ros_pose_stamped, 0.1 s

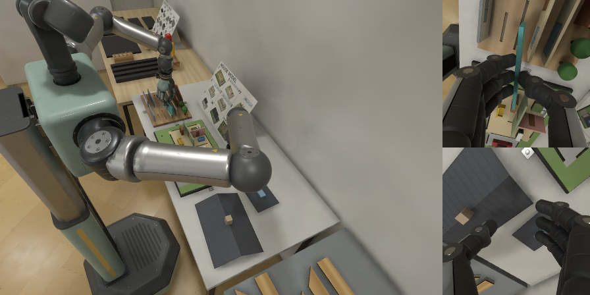R 462 -260 161, 0 0 -100, 75 66 0, 49, tips 0 -34 145, 23 32 146, 0 33 147, -23 33 147. L 471 360 122, -8 0 -100, 100 6 -8, 0, tips 0 10 144, 23 -8 146, 0 -7 146, -23 -8 146. Base. Camera 46 -717 995, 42 54 -73, 83 -55 7
right_pose: {position: {x: 0.4619, y: -0.2600, z: 0.1609}, orientation: {x: -0.411, y: -0.912, z: -0.001, w: 0.001}}
right_gripper: {position: 0.0492}
right_thumb: {thumb_x: 0.0000, thumb_y: -0.0340, thumb_z: 0.1449}
right_index: {index_x: 0.0230, index_y: 0.0322, index_z: 0.1464}
right_middle: {middle_x: 0.0000, middle_y: 0.0329, middle_z: 0.1466}
right_ring: {ring_x: -0.0230, ring_y: 0.0326, ring_z: 0.1466}
left_pose: {position: {x: 0.4713, y: 0.3597, z: 0.1219}, orientation: {x: -0.684, y: -0.728, z: 0.027, w: 0.027}}
left_gripper: {position: 0.0000}
left_thumb: {thumb_x: 0.0000, thumb_y: 0.0096, thumb_z: 0.1441}
left_index: {index_x: 0.0230, index_y: -0.0075, index_z: 0.1463}
left_middle: {middle_x: 0.0000, middle_y: -0.0075, middle_z: 0.1464}
left_ring: {ring_x: -0.0230, ring_y: -0.0077, ring_z: 0.1462}
base: {forward: 0.0000, left: 0.0000, turn_left: 0.000}

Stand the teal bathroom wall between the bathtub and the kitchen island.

right_pose: {position: {x: 0.4622, y: -0.2605, z: 0.1605}, orientation: {x: -0.411, y: -0.912, z: -0.002, w: 0.001}}
right_thumb: {thumb_x: 0.0000, thumb_y: -0.0336, thumb_z: 0.1448}
right_index: {index_x: 0.0230, index_y: 0.0321, index_z: 0.1462}
right_middle: {middle_x: 0.0000, middle_y: 0.0333, middle_z: 0.1466}
right_ring: {ring_x: -0.0230, ring_y: 0.0327, ring_z: 0.1465}
left_pose: {position: {x: 0.4810, y: 0.3017, z: 0.1379}, orientation: {x: -0.577, y: -0.815, z: 0.032, w: 0.028}}
left_thumb: {thumb_x: 0.0000, thumb_y: -0.0088, thumb_z: 0.1348}
left_index: {index_x: 0.0230, index_y: 0.0024, index_z: 0.1421}
left_middle: {middle_x: 0.0000, middle_y: 0.0043, middle_z: 0.1417}
left_ring: {ring_x: -0.0230, ring_y: 0.0007, ring_z: 0.1424}
base: {forward: 0.0001, left: 0.0000, turn_left: 0.000}
